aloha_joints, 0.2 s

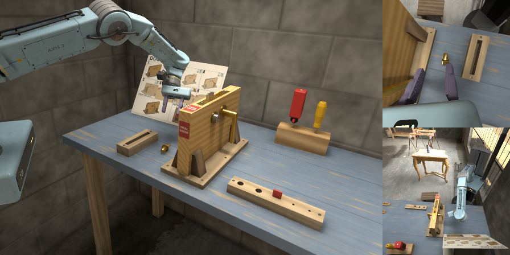R joints -12 67 22 59 -78 121 -63, 611 146 151, -38 -54 -75, -85 52 6, 43. Torso joints 578. Base. Camera 353 -684 486, 36 83 -42, 92 -38 5
[-0.217, 1.166, 0.379, 1.034, -1.368, 2.106, -1.106, 0.60, 0.578, 0.000, 0.000, 0.000]

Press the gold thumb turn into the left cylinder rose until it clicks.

[-0.278, 1.308, 0.285, 0.885, -1.381, 2.233, -1.129, 0.60, 0.578, 0.000, 0.000, 0.000]
